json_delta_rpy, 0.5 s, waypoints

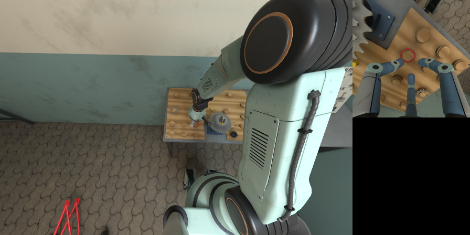R 361 112 851, 0 0 -100, -10 100 0, 36, tips 0 -26 146, 23 13 146, -22 13 146. Base. Camera 37 213 1507, 46 2 -89, 4 -100 0

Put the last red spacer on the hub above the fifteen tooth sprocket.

{"arm": {"position": {"x": -1.8, "y": -6.0, "z": -19.3}, "rotation": {"roll": 0.2, "pitch": -0.3, "yaw": 0.0}, "grip": 0.27, "thumb": {"thumb_x": 0.0, "thumb_y": -0.7, "thumb_z": 0.3}, "index": {"index_x": 1.2, "index_y": 0.7, "index_z": 0.4}, "middle": {"middle_x": -1.1, "middle_y": 0.8, "middle_z": 0.4}}, "base": {"forward": 0.0, "left": 0.1, "turn_left": 0.0}}
